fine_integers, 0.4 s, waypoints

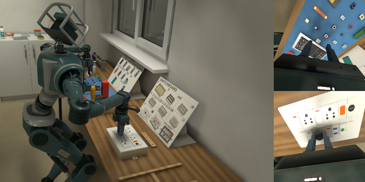R 270 -383 75, -1 0 -100, -1 -100 0, 25. L 299 457 117, 0 0 -100, 91 41 0, 48. Base. Camera -203 -1465 814, 42 82 -38, 90 -42 9
26953,-38253,7486,-31394,173,94,2472,29904,45673,11692,17033,26384,-69,4785,0,0,0

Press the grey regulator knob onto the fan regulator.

26927,-38297,7399,-31393,135,109,1364,29925,45593,11777,17035,26384,-68,4785,1,16,0
